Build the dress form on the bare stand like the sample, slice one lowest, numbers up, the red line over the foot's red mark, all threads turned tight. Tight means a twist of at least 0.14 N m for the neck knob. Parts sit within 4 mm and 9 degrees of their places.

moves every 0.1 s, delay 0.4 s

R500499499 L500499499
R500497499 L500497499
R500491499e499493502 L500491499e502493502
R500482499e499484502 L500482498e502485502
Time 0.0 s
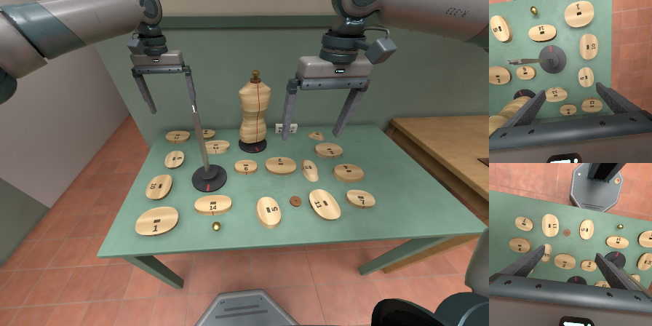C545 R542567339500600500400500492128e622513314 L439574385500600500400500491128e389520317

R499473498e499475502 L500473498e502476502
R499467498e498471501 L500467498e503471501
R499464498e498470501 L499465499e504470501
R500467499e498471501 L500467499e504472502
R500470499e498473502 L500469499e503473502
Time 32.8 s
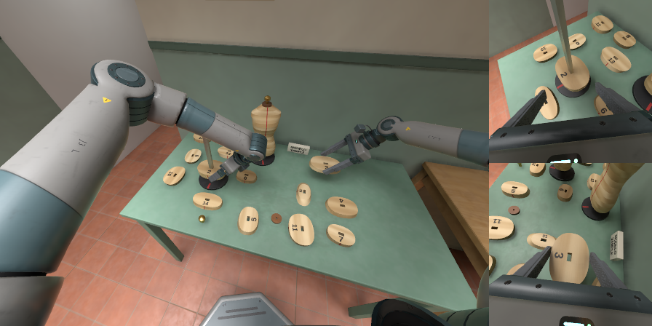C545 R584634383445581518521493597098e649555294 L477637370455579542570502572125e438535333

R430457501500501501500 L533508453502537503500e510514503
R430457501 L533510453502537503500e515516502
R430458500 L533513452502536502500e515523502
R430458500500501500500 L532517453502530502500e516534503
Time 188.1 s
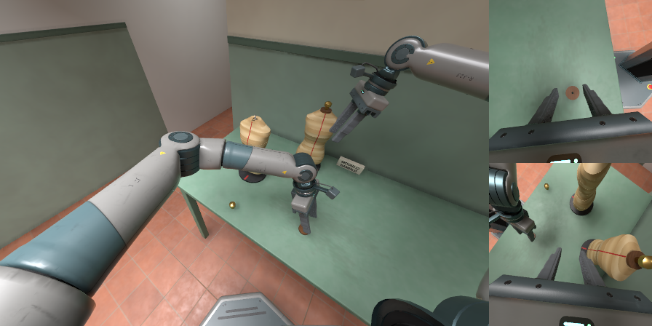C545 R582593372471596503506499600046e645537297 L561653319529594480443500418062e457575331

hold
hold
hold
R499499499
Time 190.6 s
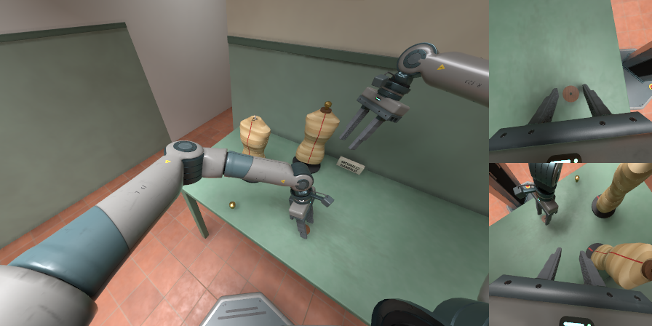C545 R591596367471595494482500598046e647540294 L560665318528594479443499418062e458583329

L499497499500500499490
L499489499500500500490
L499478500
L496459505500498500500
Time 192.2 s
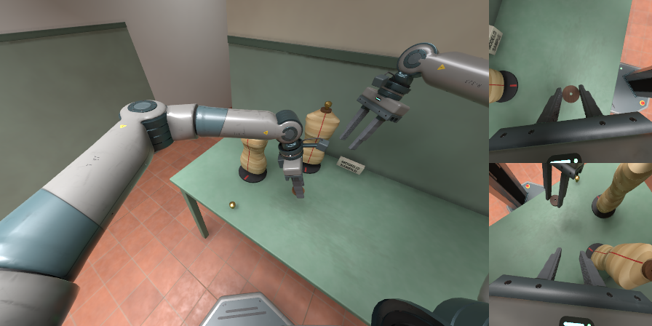C545 R591596367471595494482500598046e647540294 L548623339534594492478500402042e441554335

L468440551501476500500
L466442552501476500500
L465445554500476500500
L462451557500476500500
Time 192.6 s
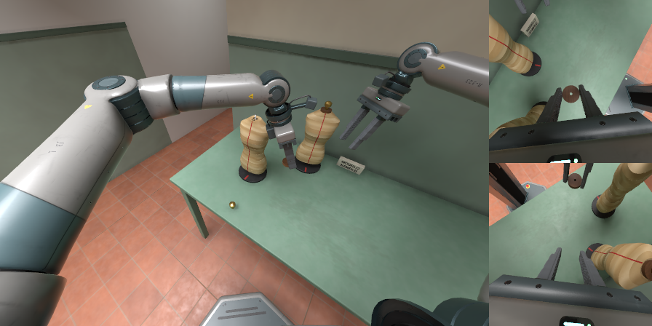C545 R591596367471595494482500598046e647540294 L538600357535594502509499400042e431538334

L461461560501477500500
L461479559501480500500
L464496554501485501500
L473512539501491501500
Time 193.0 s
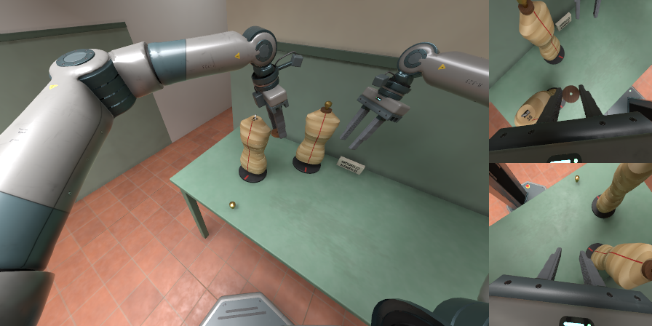C545 R591596367471595494482500598046e647540294 L528584373534594511532499405042e428530332

L484519522
L493516508
hold
hold
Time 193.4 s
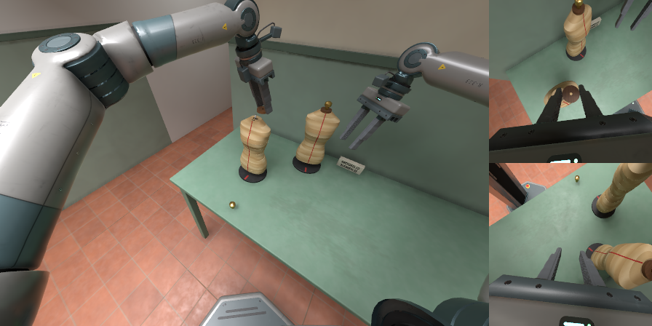C545 R591596367471595494482500598046e648540294 L515575394530594518554499416042e428527331

hold
hold
hold
hold
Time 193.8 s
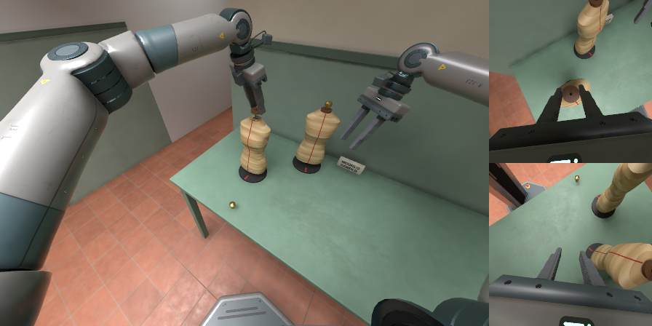C545 R591596367471595494482500598046e648540294 L513579398529594520556500417042e427529331

L498500499500500499500
L497502499
L497504499
L498505499
L499506498
L499507498
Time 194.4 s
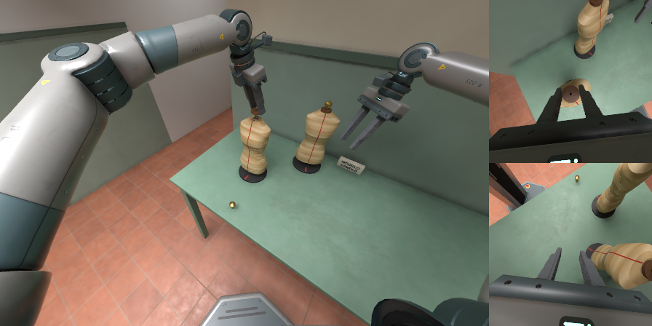C545 R591596367471595494482500598046e647540294 L512580398529594520556500417042e427529331

L499511498
L499515499
L499512499
L499507499500499500525
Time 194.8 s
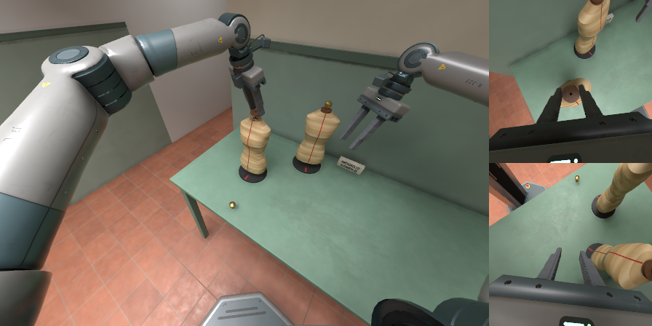C545 R591596367471595494482500598046e648540294 L512582398530594519556500417042e426531332

hold
hold
hold
L498498497
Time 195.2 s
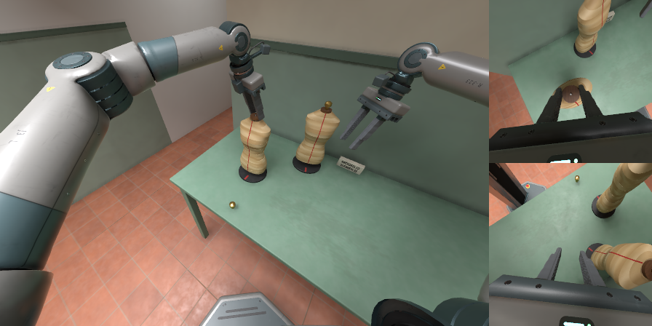C545 R591596367471595494482500598046e648540294 L512586398529594520556500417042e426533332

L492494494
R497499499 L484488487e482491495
R490502497 L473479474
R480506495501500499500 L465472460
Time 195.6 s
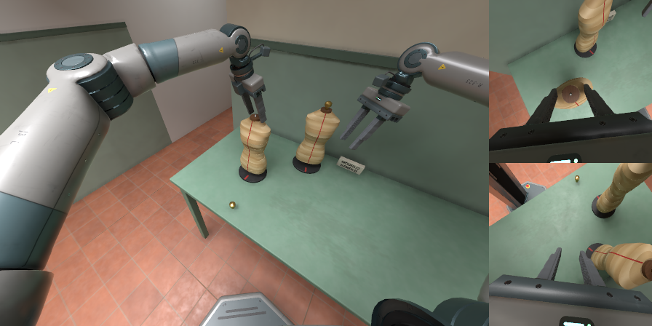C545 R591596367471595494482500598046e648540294 L512587398529594520557500418067e426533332

R463514492501500498500e491497513 L467469444
R448520490501500496500 L473472431
R437525489501500495500 L483476422500501500500
R431528488501500495500 L490480418
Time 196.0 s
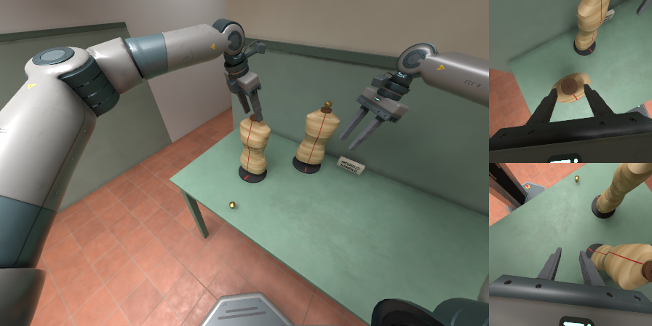C545 R589597367471595494482500598046e647540294 L505582392529593520557500418067e416529329

R429530487501500495500 L495483416
R427530487501500495500e463498542 L499484416e481478483
R427530487502500494500e457497544 L500486415e487476484
R427530487502500494500e451497546 L502486415e492474485
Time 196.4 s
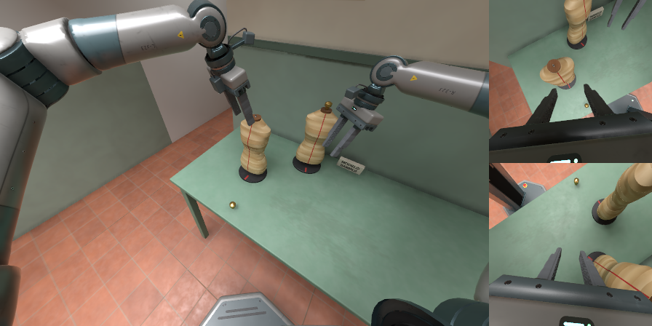C545 R571605364476597495482500598046e642539302 L499574369530593521557501418067e401522323

R427530486502500494500e446501546 L502487414e496474486
R427530485501500494500e440503546 L503487415e501472487
R428530485501500494500e435505544 L503488417e505471487
R428531484502500495500e431507542 L503488421e508470487
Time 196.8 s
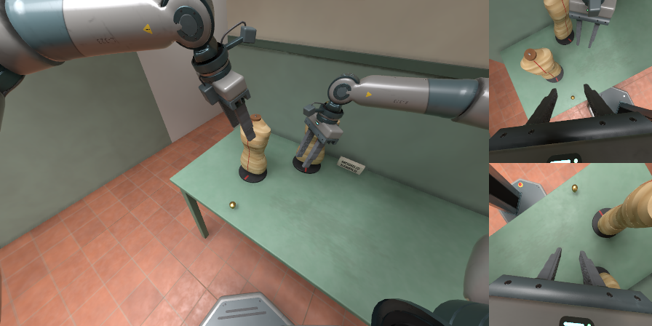C545 R550614361482598496482500598046e633538312 L498569346530593521557501418067e396515318

R429531483502500495500e427509538 L502491435e509475489
R430532481502500495500 L502493451
R431533480501500494500 L501496471
R432534479502500494500
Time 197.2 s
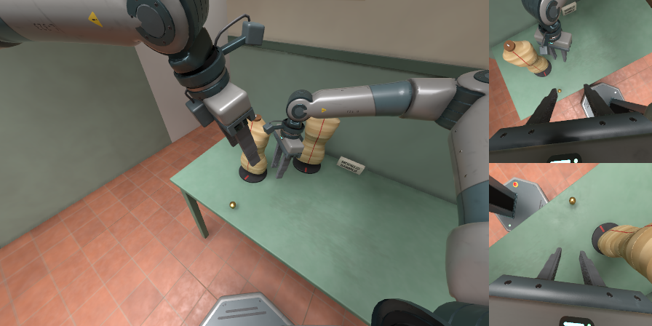C545 R527624357489599497482501598046e615538327 L500565319529593521557501418067e395506313

R437537479501500495500
R445539480502500497500
R463537485e454524507
R480531490501500500500
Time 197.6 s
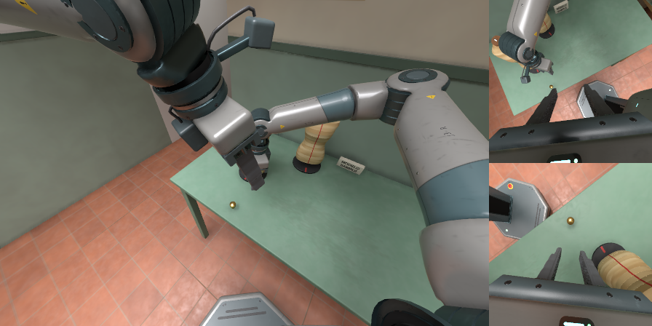C545 R502636351497600499482501598046e584543342 L500563304529593521556501417067e398497310

R494519496
hold
hold
hold
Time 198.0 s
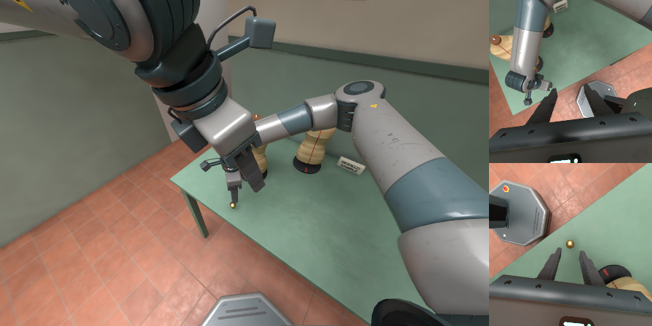C545 R488648346500600500482500598046e568549345 L500563304529593520556500417067e399497310

hold
R500499499
L501499498
R501500500 L502499498
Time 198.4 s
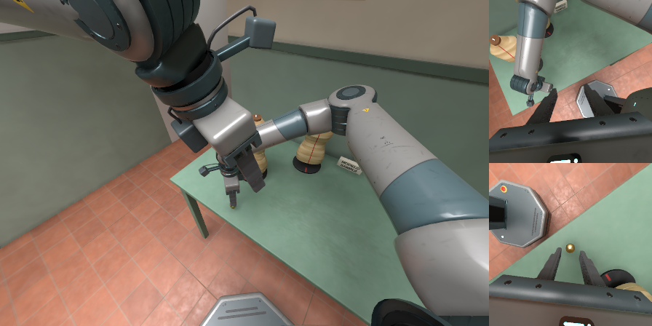C545 R487651345500600500482500598046e566552345 L500563304530593520556500417067e399497310

hold
hold
R501499499
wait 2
R500505498500503500500
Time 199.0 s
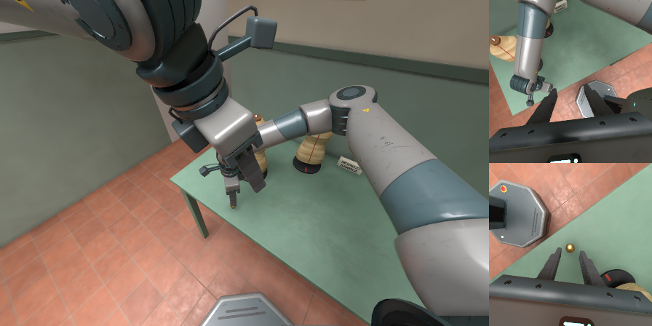C545 R487651345500600500482500598046e566552345 L501563303530593520556500417067e399497310

R500512498500507500500
R500523498500513500500
R500530498500516500500
R500530499500513500500
R500525499
R500515499
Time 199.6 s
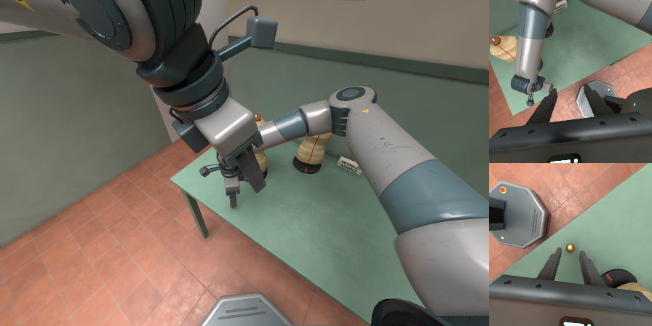C545 R487654345500600500486500599046e565555345 L501563303530593520556500417067e399497310

R500507499500501500460
R500501499500500500460
R500499499500500500473
hold
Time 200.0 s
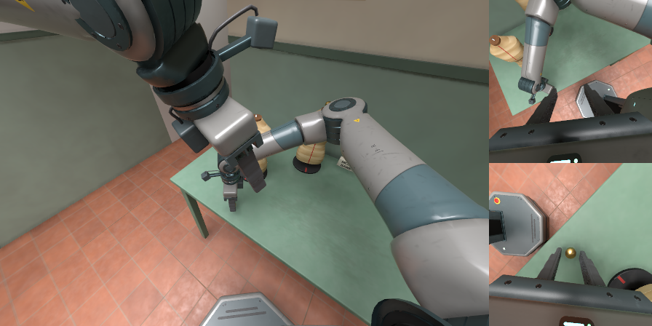C545 R487663345500600500499500600046e564561345 L501563303529593520556500417067e399497310

R501498500
R503491503
R506481507
R511465513501498500500
R515450518500495500500e519466499 Le499502501
R518437522500487500500e521459498
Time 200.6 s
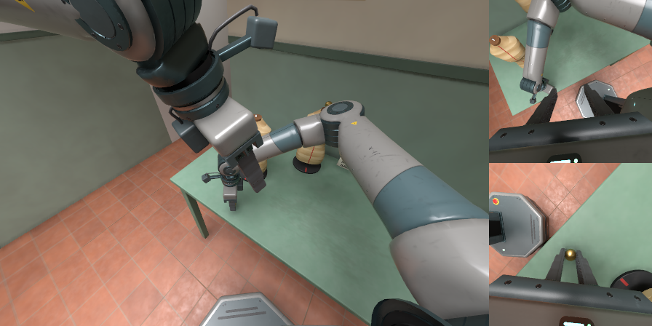C545 R487664345500600499500501600027e564561345 L501563303529593520556500417067e399497310

R519429522500478500500e524455496 Le499502501
R519426521500472500500e522457494
R519426520500468500500e522459492
R518424519500468499500
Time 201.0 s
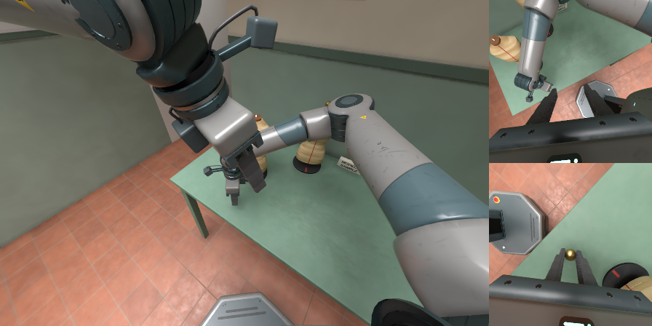C545 R490653350500600500497500600027e570552345 L501563303530593520556500417067e399497310

R518424519500467499500
R517424519500467500500
R518425521500467500500
R518426523500467500500
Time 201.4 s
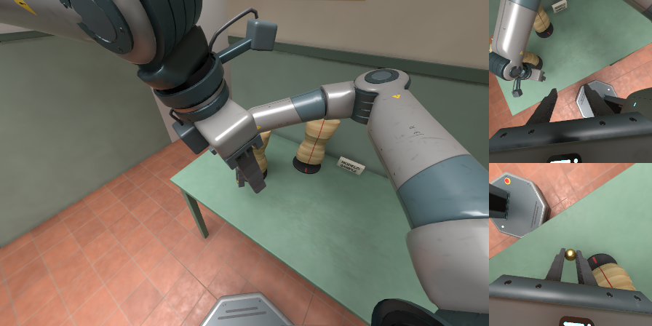C545 R496629357500600500466500594027e578537342 L501563303529593520556500417067e399497310

R518428527500468499500e505472491
R517430533500468499500e498475493
R515434539500467499500e491479495
R513443549500467500500e481486500
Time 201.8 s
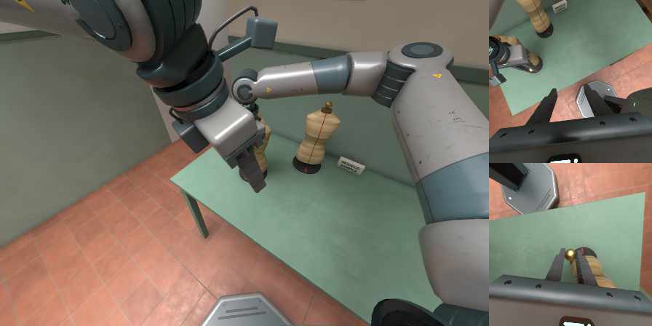C545 R502605364500600500434500575027e584527339 L501563303530593520556500417067e399497310

R512453556500469500500
R510468558501475500500
R508482553502483499500
R505498538502490499500
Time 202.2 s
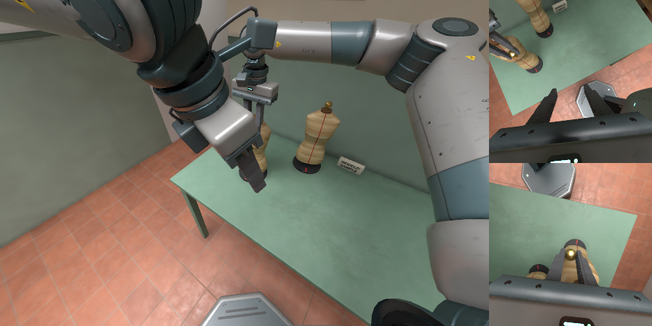C545 R508582375500600499411500546027e583519337 L501563303529593520556500417067e399497310

R503509521
R501512508
hold
hold
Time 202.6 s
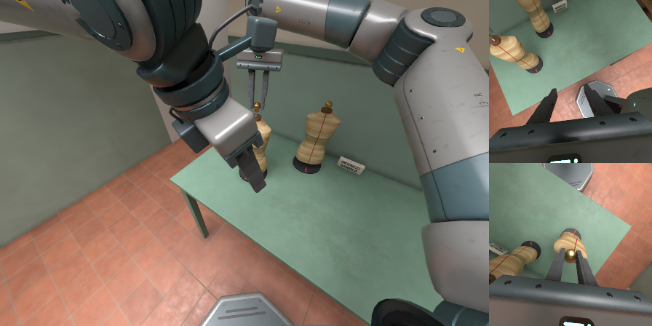C545 R511572393500600499402500521027e573519338 L501563303529593520556500417067e399497309

hold
hold
R499507499
R499513499
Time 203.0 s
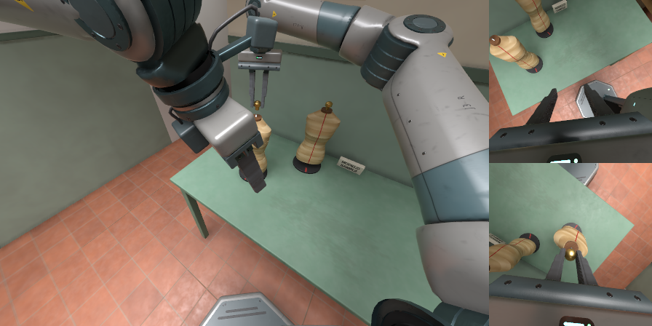C545 R511575397500600500402500518027e573521339 L501563303529593520556500417067e399497309

R499516499
R499513499
R500510499
R500507498
R500505498
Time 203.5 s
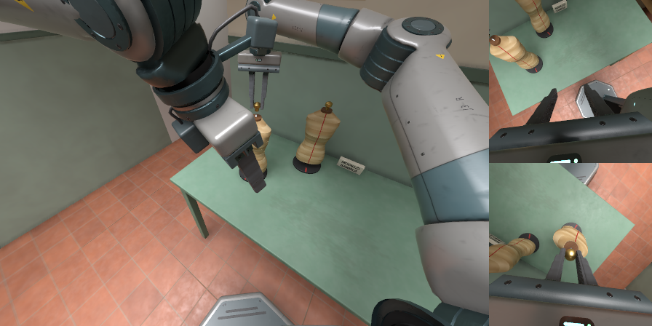C545 R511578397500600500402500518027e573523339 L501563303529593520556500417067e399497310

hold
hold
R500501499500522500500
R500501499500544500500
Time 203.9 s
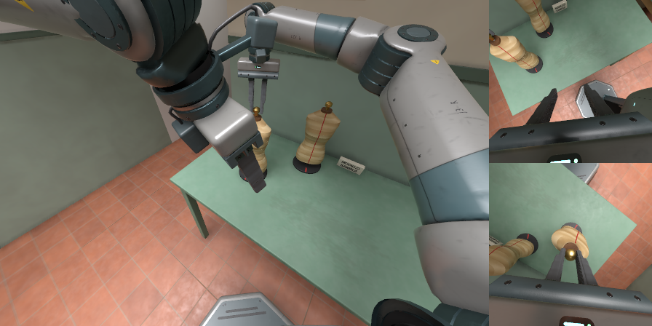C545 R511582397500600500402500518027e574524340 L501563303529593520556500417067e399497310

R500501499500562500500e496495499
R500501499500568500500
R500501499500569500500
R500501499500570500500
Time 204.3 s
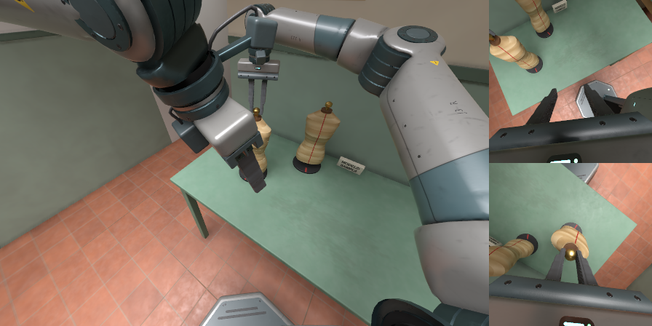C545 R511582397500600500402500522027e573524340 L501563303529593520556500417067e399497310

R500501499500570500500
R500501499500570500500e496492498
R500501499501570500500
R500501499501569500500
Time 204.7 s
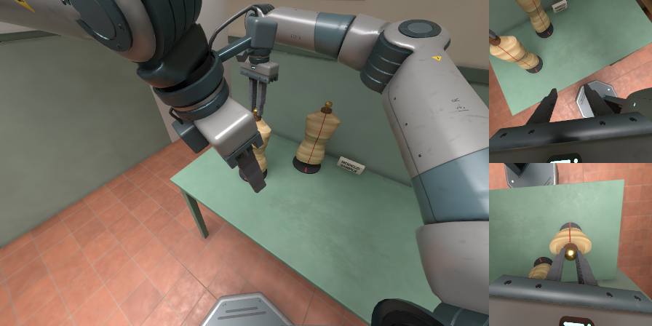C545 R511582397500600500449500586027e573522339 L501563303529593520556500417067e399497310

R500501499500569500500
R500501499500569500500
R500501499500570500500
R500501500500570500500e493490497
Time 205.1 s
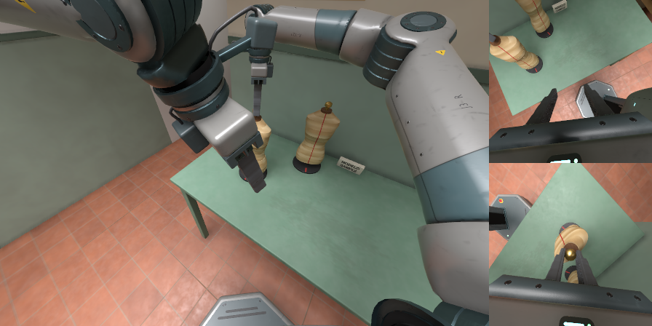C545 R511582397500600500516500599027e573519339 L501563304529593520556500417067e399497310

R500501500500570500500
R500501500500570500500
R500501500500569499500
R501501500500569499500
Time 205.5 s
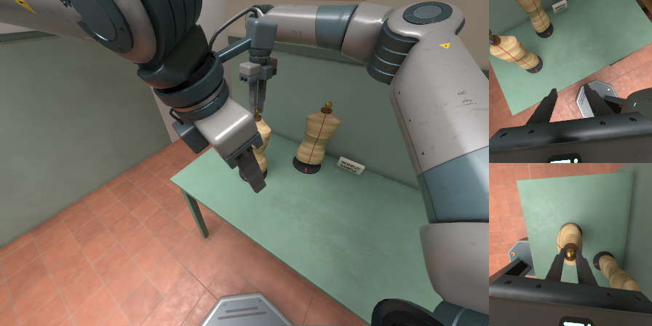C545 R511582397500600500586500551027e572516337 L501563303529593520556500417067e399497310

R501501500500569500500
R501501500500570499500
R501501500500570499500
R501501500500570499500e488488495
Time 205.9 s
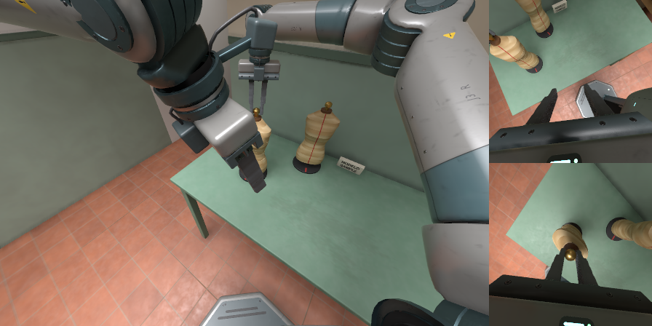C545 R511582397500600500597500475027e570512336 L501563304529593520556500417067e399497310

R501501499500570499500
R501501499500570499500
R501500499500570499500
R501500499500566500500
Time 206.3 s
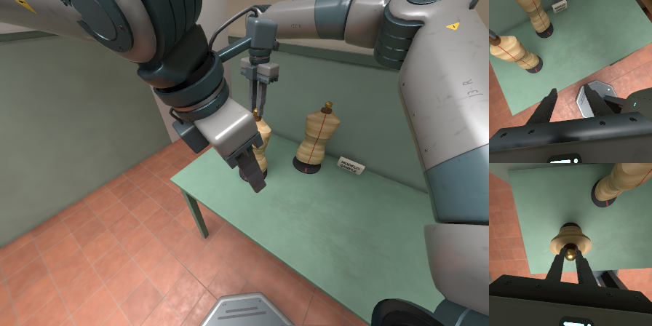C545 R511582397500600500559500419027e569509335 L501563304530593520556500417067e399497310

R501500499500547500500
R501500499500526500500
hold
hold
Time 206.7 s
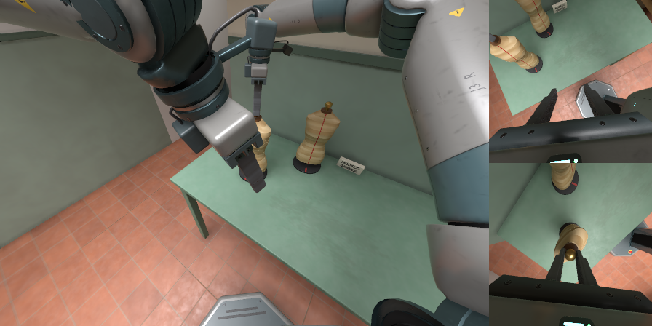C545 R511582397500600500475500403027e566503332 L501563304529593520556500417067e399497310

hold
hold
R501501499500500500510
hold
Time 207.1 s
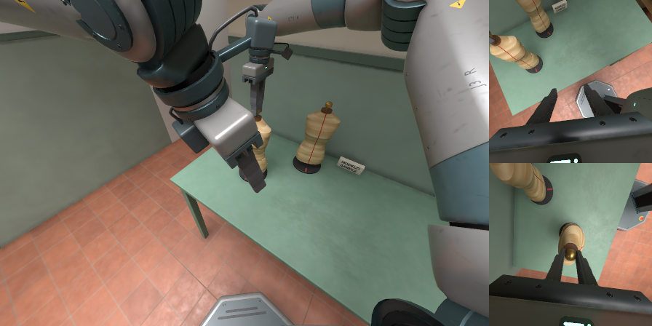C545 R511582397500600500446500416027e565502332 L501563303530593520556500417067e399497310

hold
hold
R500498498500488500500
R500498498500466500500
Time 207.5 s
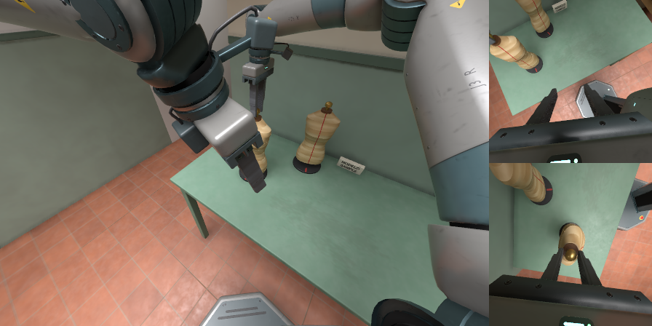C545 R511583397500600500446500416037e565502331 L501563303529593520556500417067e399497310

R500499499500445500500
R500499499500433500500
R500499499500429500500
R500499499500428500500e504516507
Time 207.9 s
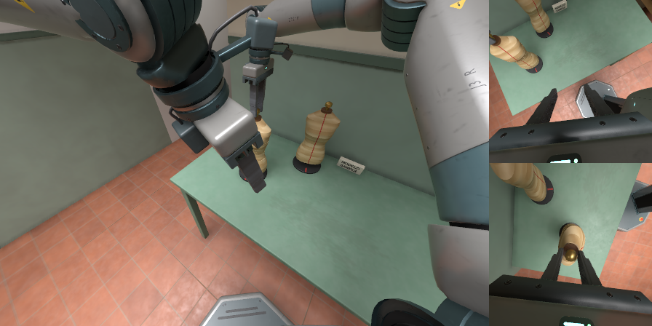C545 R511582397500600500451500413037e565502331 L501563303529593520556500417067e399497310

R500499499500427500500
R500499499500427500500
R500499498500427500500
R500500499500428500500
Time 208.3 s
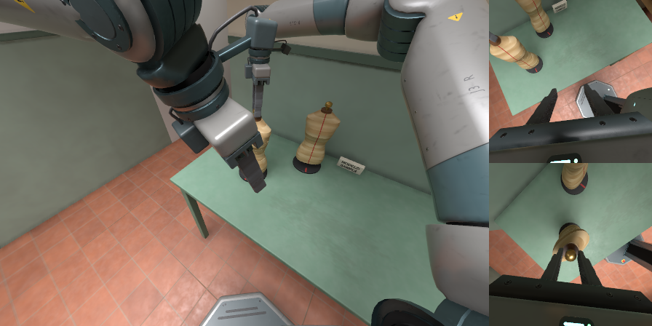C545 R511582397500600500521500402037e568506333 L501563303529593520556500417067e399497310

R500500499501428500500
R500499499500428500500e501513505
R501499498500427500500
R500499498500427500500
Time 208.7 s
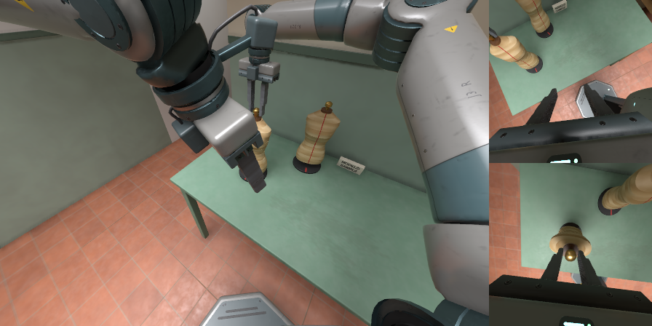C545 R511582397500600500591500459037e570512336 L501563303529593520556500417067e399497310

R500499498500427500500
R500499499500428500500
R500499499500428500500
R500500499500428500500e499511504
